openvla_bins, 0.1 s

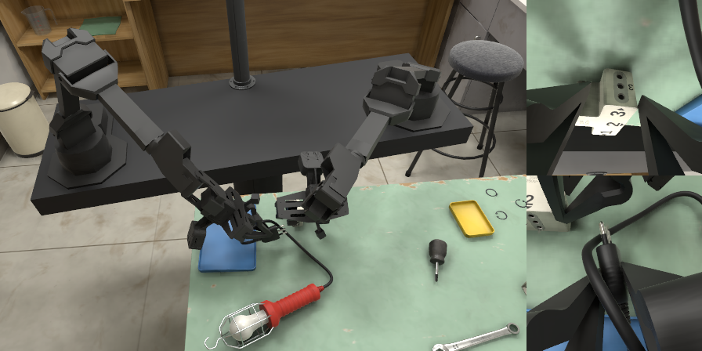R 5 123 863, 69 53 50, 26 46 -85, 13. L 84 94 909, -18 29 94, -98 2 -19, 38. Camera 760, -4 -69 -72

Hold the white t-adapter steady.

128 128 128 128 128 128 12 128 129 131 130 128 129 148
